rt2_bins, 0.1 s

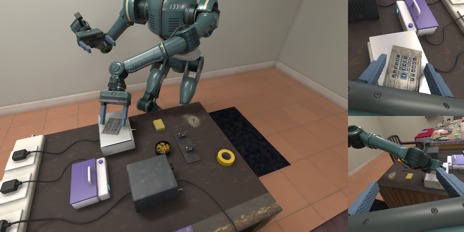R 451 -145 265, 34 92 -17, 94 -35 0, 110. L 690 66 89, 71 25 -66, 32 -95 -2, 73. Camera 1046 478 574, -68 -30 -67, -42 91 2

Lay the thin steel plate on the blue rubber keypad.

0 128 128 128 128 128 128 0 128 128 129 128 128 128 86
